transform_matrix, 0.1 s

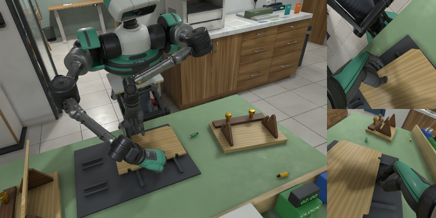R 567 -120 26, -34 2 -94, 24 97 -6, 0, tips 15 42 124, 24 50 125, 6 50 125, -10 41 61, -22 41 55. L 375 -102 40, 60 -5 -80, 80 -6 60, 30, tips 15 -26 125, 21 -71 125, 4 -71 126, -12 -69 122, -28 -70 109. Base. Camera 1137 -276 665, -78 29 -55, 40 91 -8
right matrix: -0.910 0.243 -0.336 0.567 0.250 0.968 0.024 -0.120 0.331 -0.063 -0.941 0.026; gripper: 0.000; thumb: 0.015 0.042 0.124; index: 0.024 0.050 0.125; middle: 0.006 0.050 0.125; ring: -0.010 0.041 0.061; little: -0.022 0.041 0.055
left matrix: 0.078 0.798 0.598 0.375 0.997 -0.059 -0.051 -0.102 -0.006 0.600 -0.800 0.040; gripper: 0.030; thumb: 0.015 -0.026 0.125; index: 0.021 -0.071 0.125; middle: 0.004 -0.071 0.126; ring: -0.012 -0.069 0.122; little: -0.028 -0.070 0.109
base: 0.000 0.000 0.000

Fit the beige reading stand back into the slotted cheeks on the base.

right matrix: -0.910 0.240 -0.339 0.565 0.247 0.969 0.022 -0.120 0.334 -0.064 -0.940 0.026; gripper: 0.001; thumb: 0.016 0.044 0.123; index: 0.023 0.048 0.124; middle: 0.006 0.048 0.124; little: -0.021 0.040 0.054
left matrix: 0.079 0.802 0.592 0.378 0.997 -0.061 -0.049 -0.102 -0.003 0.594 -0.804 0.049; gripper: 0.027; thumb: 0.015 -0.026 0.124; index: 0.021 -0.067 0.125; middle: 0.004 -0.069 0.126; ring: -0.012 -0.068 0.122; little: -0.027 -0.070 0.109
